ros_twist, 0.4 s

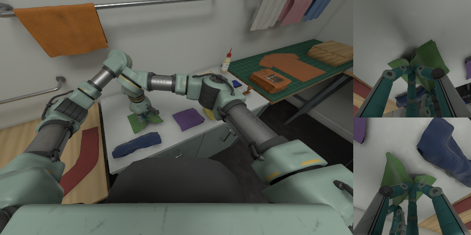R 477 167 497, 11 5 -99, -48 88 -1, 0, tips 0 -10 146, 6 6 146, -4 3 147. L 570 219 493, -11 -7 -99, 48 -88 1, 0, tips 0 11 147, 5 -5 146, -6 -4 147. Base. Head 0 52. Camera 103 2 973, 62 0 -79, 0 -100 0

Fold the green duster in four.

right_twist: {linear: {x: 0.027, y: -0.023, z: 0.070}, angular: {x: -0.06, y: -0.05, z: 0.15}}
right_gripper: {position: 0.012}
right_thumb: {thumb_x: 0.000, thumb_y: 0.000, thumb_z: 0.000}
right_index: {index_x: 0.000, index_y: 0.000, index_z: 0.000}
right_middle: {middle_x: 0.000, middle_y: 0.000, middle_z: 0.000}
left_twist: {linear: {x: 0.021, y: -0.015, z: 0.070}, angular: {x: -0.06, y: -0.05, z: 0.14}}
left_gripper: {position: 0.011}
left_thumb: {thumb_x: 0.000, thumb_y: 0.000, thumb_z: 0.000}
left_index: {index_x: 0.000, index_y: 0.000, index_z: 0.000}
left_middle: {middle_x: 0.000, middle_y: 0.000, middle_z: 0.000}
cmd_vel: {linear: {x: 0.000, y: 0.000}, angular: {z: 0.000}}
head: {pan: 0.00, tilt: 0.00}
